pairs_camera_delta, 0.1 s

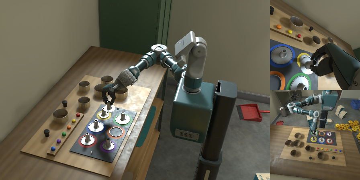R -144 67 1645, -4 81 58, -82 -36 44, 12, tips 15 31 124, 24 58 126, 7 57 126, -10 42 56, -22 42 51. Base. Camera 1135, 4 -82 -58

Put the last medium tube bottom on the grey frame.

position x=+19 y=+31 z=-40 rotation rx=-0.5 ry=-1.5 rz=-1.3 grip=-12 thumb thumb_x=+2 thumb_y=+13 thumb_z=-4 index index_x=-2 index_y=-9 index_z=-3 middle middle_x=+0 middle_y=-6 middle_z=-2 ring ring_x=+0 ring_y=+0 ring_z=+0 little little_x=+0 little_y=+0 little_z=+0
